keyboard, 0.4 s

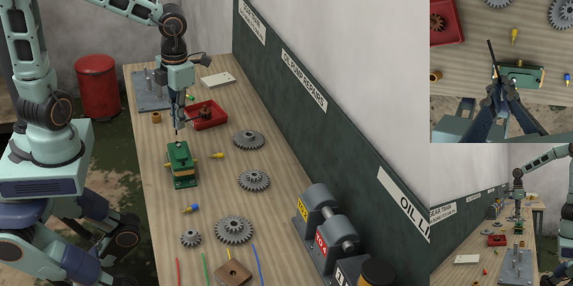R -100 689 1026, 0 100 0, 57 0 -82, 4. Base. Camera 814, 0 60 80, 100 0 0

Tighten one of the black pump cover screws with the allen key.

> a6 r1 w3 q50 x4
